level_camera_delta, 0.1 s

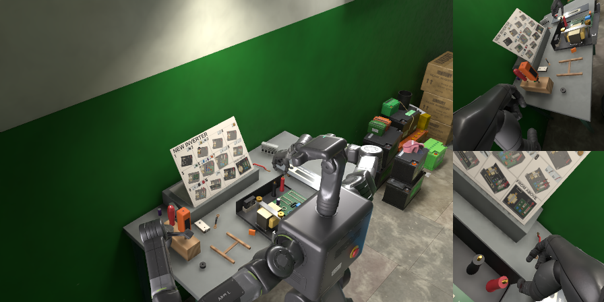R 258 1273 1644, 0 100 0, -77 0 63, 21, tips 15 22 124, 15 72 125, 6 44 74, -10 40 66, -22 39 59. L -204 1102 981, 0 100 0, -1 0 -100, 27, tips 16 -18 107, 16 -76 107, 6 -43 74, -10 -40 66, -21 -39 60. Base. Camera 1375, 0 57 82, 100 1 0

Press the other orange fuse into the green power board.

R500514500500500500499t500500500i500500500m500500500r500500500l500500500 L500500500i501499500m500500499r500500500l500500500 B500500500
